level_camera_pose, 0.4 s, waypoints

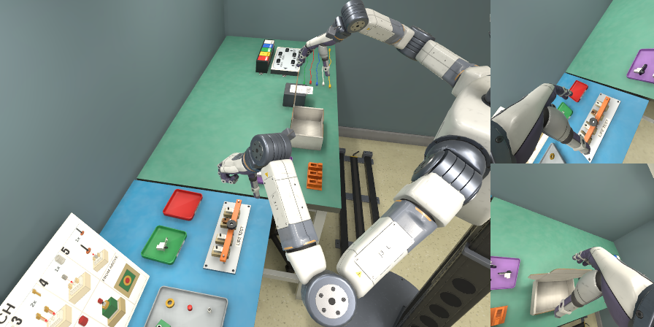R 246 512 1074, 0 100 0, -76 0 66, 96, tips 15 -12 123, 21 106 124, 4 106 125, -13 107 122, -28 104 102. L -11 640 617, 0 100 0, 76 0 -65, 96, tips 15 12 123, 23 -106 124, 6 -106 125, -10 -40 66, -22 -39 59. Camera 886, 0 67 74, 100 0 0
R561628518500600500424500566096t500500500i500500500m500500500r500500500l500500500 L497660404500600500576500435096t500500500i500500500m500500500r500500500l500500500

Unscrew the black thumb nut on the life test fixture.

R562628518 L497663404500600500573500431090t500492501i500510501m500508500
